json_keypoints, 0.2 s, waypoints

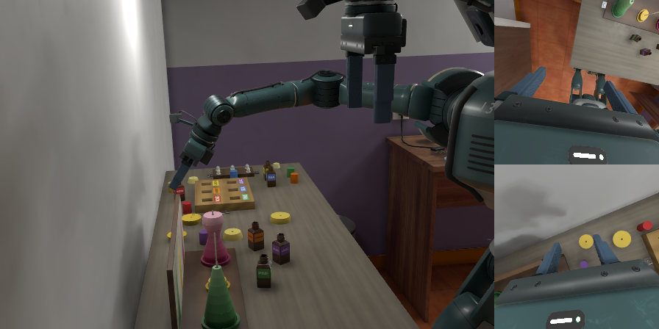R 696 -345 171, 54 -8 -84, -16 -99 0, 61. L 394 222 435, 0 0 -100, 0 -100 0, 110. Base. Camera 612 898 554, -7 -96 -27, -100 9 -4
{"right": {"points": [631.0, -335.1, 272.0, 702.1, -305.2, 171.6, 689.1, -385.2, 171.3]}, "left": {"points": [394.1, 222.3, 554.7, 394.2, 157.3, 434.7, 394.2, 287.3, 434.7]}, "base": [0.0, 0.0, 0.000]}

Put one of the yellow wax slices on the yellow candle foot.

{"right": {"points": [637.4, -364.5, 188.4, 705.9, -332.4, 86.8, 695.1, -412.7, 86.5]}, "left": {"points": [394.8, 221.3, 554.4, 394.8, 156.3, 434.4, 394.8, 286.3, 434.4]}, "base": [0.2, 0.5, -0.001]}
